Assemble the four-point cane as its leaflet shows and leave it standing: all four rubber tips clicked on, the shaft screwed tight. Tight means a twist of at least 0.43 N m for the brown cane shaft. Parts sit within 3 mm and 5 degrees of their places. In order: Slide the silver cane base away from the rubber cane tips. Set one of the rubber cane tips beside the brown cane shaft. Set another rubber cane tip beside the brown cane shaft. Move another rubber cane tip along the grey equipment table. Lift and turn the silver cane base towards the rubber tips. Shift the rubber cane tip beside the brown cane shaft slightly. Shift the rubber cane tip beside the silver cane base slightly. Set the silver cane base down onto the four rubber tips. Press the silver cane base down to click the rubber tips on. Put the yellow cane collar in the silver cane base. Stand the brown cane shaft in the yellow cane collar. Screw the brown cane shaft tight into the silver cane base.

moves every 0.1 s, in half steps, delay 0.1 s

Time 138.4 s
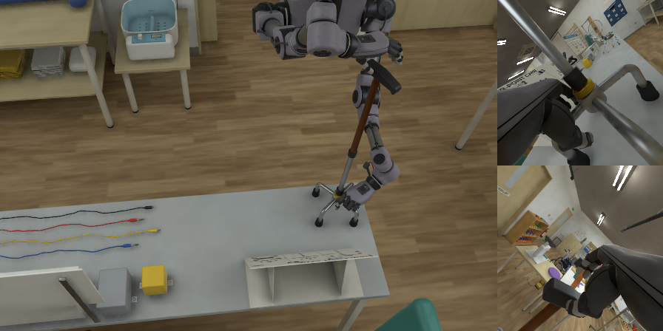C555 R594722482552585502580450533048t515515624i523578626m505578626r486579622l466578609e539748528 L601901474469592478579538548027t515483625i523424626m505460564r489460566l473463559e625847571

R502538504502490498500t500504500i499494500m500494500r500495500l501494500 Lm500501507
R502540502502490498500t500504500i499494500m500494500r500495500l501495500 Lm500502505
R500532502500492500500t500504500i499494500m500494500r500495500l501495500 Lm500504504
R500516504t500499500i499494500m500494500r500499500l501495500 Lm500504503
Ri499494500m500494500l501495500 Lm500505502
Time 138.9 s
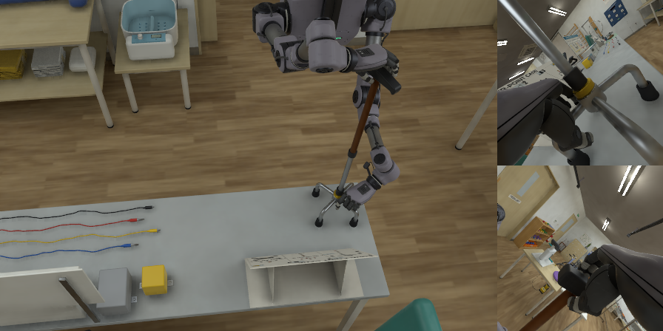C555 R595730482552585506577450540034t515520624i523570626m505569626r487574622l467569609e539755525 L601901474469592478579538548026t515483625i523424626m505460563r489460566l473463559e625847571

Ri499494500m500499500l501496500
Ri499494500m500500499l501496500 Lm500503504
Ri499493500l501496500 Lm500501505
Rt501510499i500495498m500495499r500498499l501495500 Lm500500507
Rt502527493i499487494m500491497r500496499 Lm500499508
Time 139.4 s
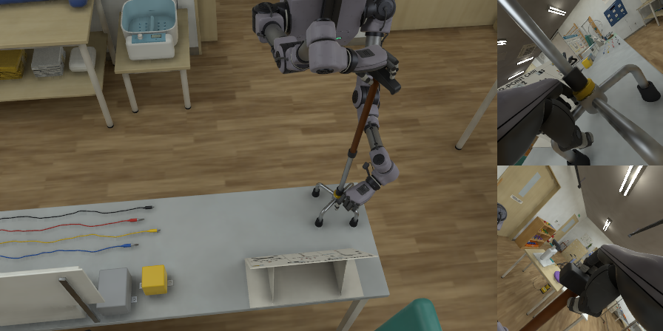C555 R595730482552585506577450540032t515518624i522563626m505568625r487574622l469562609e539755525 L600901473469593478579538548026t515483625i523424626m505461562r489460566l473463559e625847571

R498504502502500500500t504540485i498480491m500487496r500495499 Lm500499508
Rt505542483i498478491m500487495r500494499l500498499 Lm500499508
R498502502502508500500t505541482i498477490m500485494l500497499
R498502504502522500500r500494499 Lm500502507
R498502504502530500500t506541482l500498500 Lm500503505
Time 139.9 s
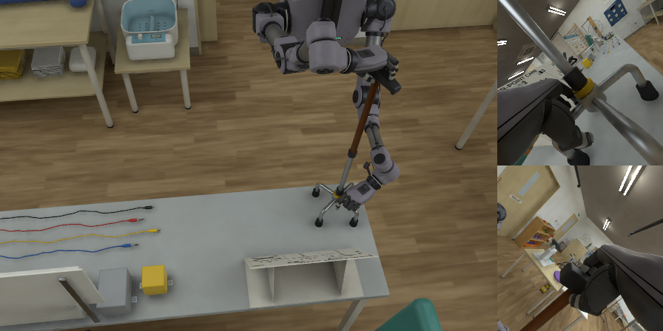C555 R595731482552585505578450538025t514523624i522561625m505565625r487573621l469561609e539756525 L601901474469592478579538548027t515483625i523424626m505458563r489460566l473463559e625847571

R498502506502534500500r500493499l500498500 Lm500504504
R498502506502534500500 Lm500505502
R500502504502536498500i498478491l500496499 Lm500505502
R500502504502536498500
R498502504502536500500 Lm500503504
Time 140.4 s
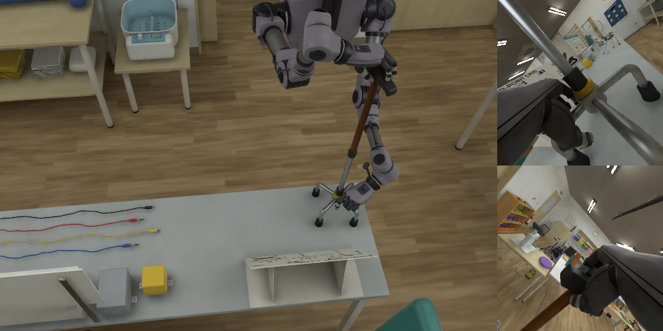C555 R595731482551585490586450514024t512523624i522559625m505565625r487574622l469561609e542770523 L600901473469592478579538548026t515483625i523424626m505461562r489460566l473463559e625847571

R498502506502536500500 Lm500502506
R498502506502536500500t511542482i498481492r501491497l500497499 Lm500501507
R498502504502538500500 Lm500501508
R498502502502538500500 Lm500500508
R498502504502538500500t513543482i499482492l499498500
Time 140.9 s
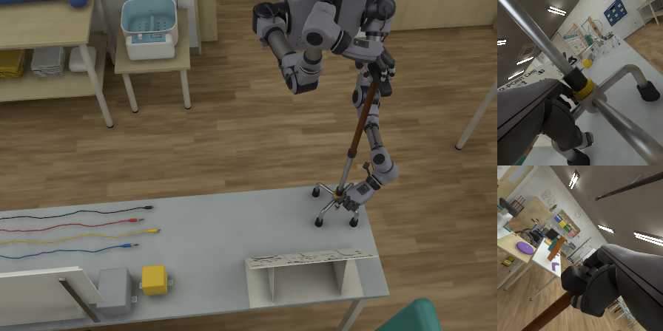C555 R595731482546585474586450487024t510522624i521558624m505565625r487576622l469562609e550777525 L601901473469593478579538548026t515483625i523424626m505460563r489460566l473463559e625847571

R498502504502540500500t514543482r500491498l499498500
R500502504502540500500l499498500 Lm500502506
R498500504502540498500t517543481i499484493l499496499 Lm500503504
R496500506502534498500t519544481i499486494l499496499 Lm500504502
Ri499488495r500489497l499496499 Lm500505500
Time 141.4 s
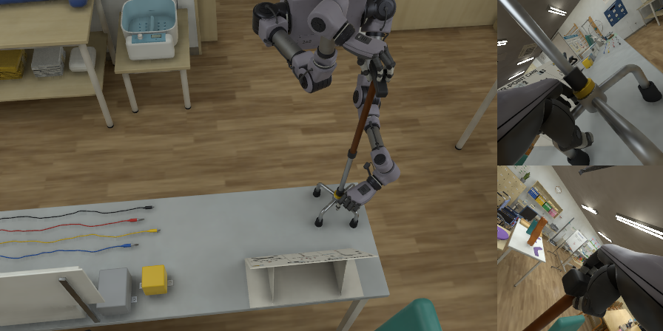C555 R595731482536585461577450461024t505521623i521554623m505565625r486579623l469563609e563779530 L601901473469592478579538548027t515483625i523424626m505459564r489460566l473463559e625847570

Rt522546481i499490496r500489497l498496499 Lm500506499
R496500504504512498500t523546480r500489497l498497499 Lm500506499
Rt524546480r500489497l498497499 Lm500504500
R498500504r500489497l497498500 Lm500502501
Rr500489497l497498500 Lm500500503
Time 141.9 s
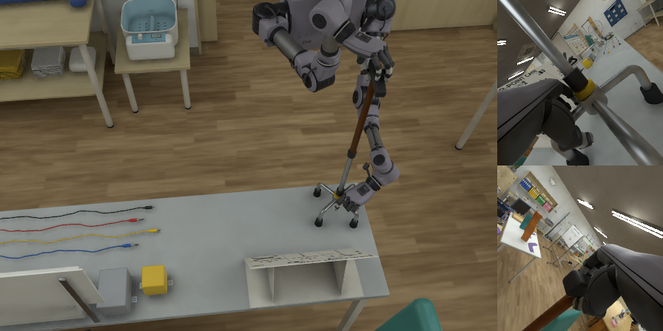C555 R595731482534585460577450460024t507521623i521555624m505565625r486580622l469563609e564779531 L600901472469593478579538548025t515483625i523424626m505462562r489460566l473463559e625846570

Rr500489497l497498500 Lm500498505
Rr500489497l496498500 Lm500498506
R496500504504510498500t513525494i500495498m500492498r500495499l498499500 Lm500499507
R498500504502508498500t499500500i500499500m500499500r500500501 Lm500501507
R498502502502506498500t500499500i500501500m500501500r500501500l500501500 Lm500503505
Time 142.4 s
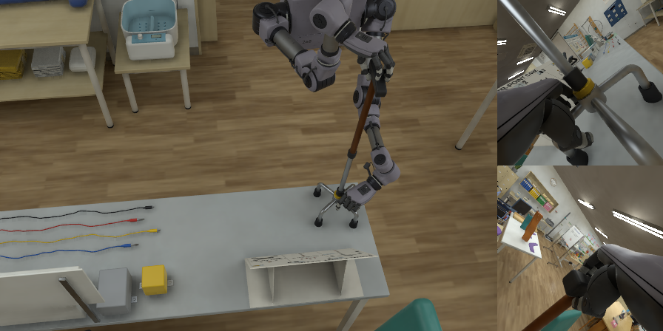C555 R595731482534585460577450460026t507520624i521556624m505566626r486581622l469563609e563779531 L601901473469592478579538548028t515483625i523424626m505457564r489460566l473463559e625847571

R500502504500502498500 Lm500504503
R498504504500500500500t501500500i500501500r500500499l500502500 Lm500506500
Rt501499500m500500499r500500499 Lm500506499
R498502502t501496500i500505500m500504500r500504500l499505500 L497536522m500506498
Rt505496500i501515500m500508499r499507500l498508500 L501530516504500500500m500505500
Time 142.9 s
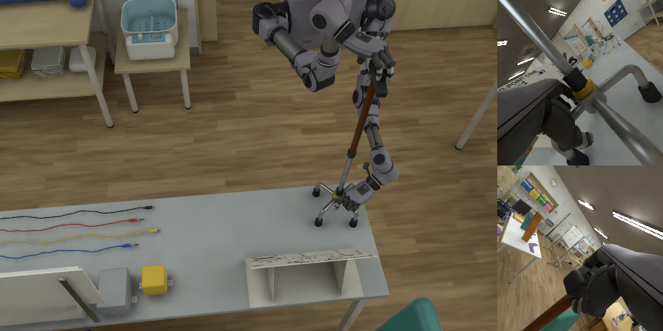C555 R595731482534585460577450460032t507518624i521558624m505570626r486585622l468566609e563779531 L600901473468592478579538548026t515483625i523424626m505461561r489460566l473463559e625847571

R498492502500496500500t506496500i502520500m500512499r499510499l498511500 L505522510m500504503
R498476504500486500500t506495500i502520500m500513498r499512499l498510500 L506514506502500500500m500501507
R492460502500476498500t503493501i501514501m500515499r499511499l498509500 L506508500500500500500m500498509
R482454499500468496500t502494501i501508501m500508500r499506500l499507501 L504502496m500496507
R457468493500470492500m500500501r500501500 L504488498m500494505
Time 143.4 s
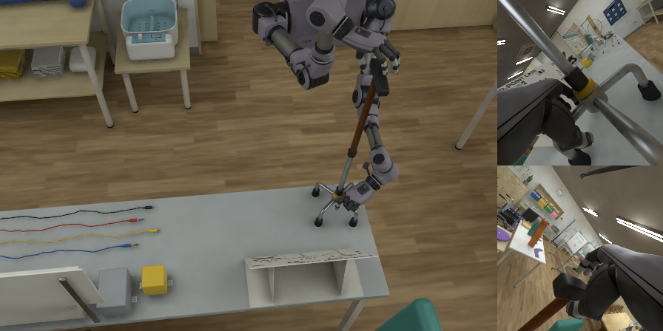C555 R594724482541584465582449472063t514509624i524584625m505590624r484601621l465582609e554772527 L601901473470593478579537548026t515483625i523424626m505462565r489460566l473463559e625846570

R425496483499476486500t501500500m500496501r500498500l499503500 L510464503m500493502
R406520478499482480500m500496501r500497500 L527442510498500500500m500497498
R400528474497484478500m500498500r500497500l500502500 L547428517496500500500m500502497
R400530472497484478500r500497500l500501500 L561428522494500502500m500504497
R402530472499486480500r500497500 L572434526490500503500
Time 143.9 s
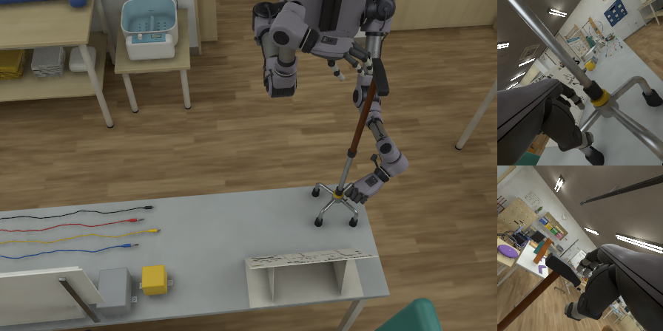C555 R571726477559576471576436488062t515508624i524585625m505585625r485597621l464586610e525780520 L610886476469592475579539547027t515483625i523424626m505458565r489460566l473463559e628850575

R404530474499486480500r500497500 L580442527486500503500
R410528476499486482500r500497500 L582444527486502503500
R437520482499490486500r500497500 L576448525488502503500
R469510490r500497500 L571450522488500503500
Rr500497500 L551466517490500503500
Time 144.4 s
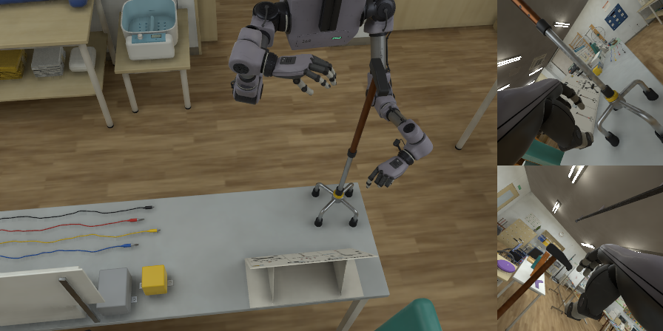C555 R553731472571567476568427495062t515509624i524585625m505585625r485593621l464585610e504787522 L630871482468588464578546542027t515483625i523424626m505459564r489460566l473463559e645854583

Rr500497500 L525484508
Rr500497500
Rr500497500
R500500500
Rr500497500
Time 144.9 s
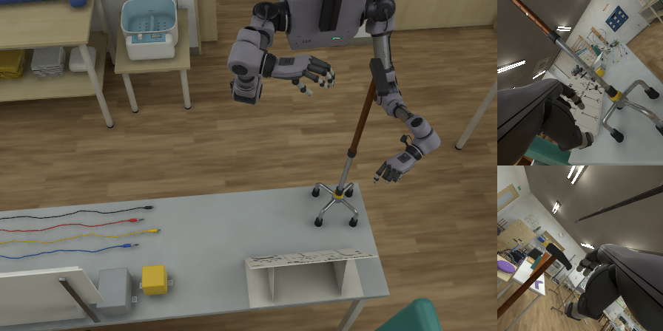C555 R553731472571567477568427495062t515509624i524585625m505585625r485589621l464585610e504787522 L633868483467587462578548541027t515483625i523424626m505459564r489460566l473463559e649854585

hold
hold
hold
hold
hold
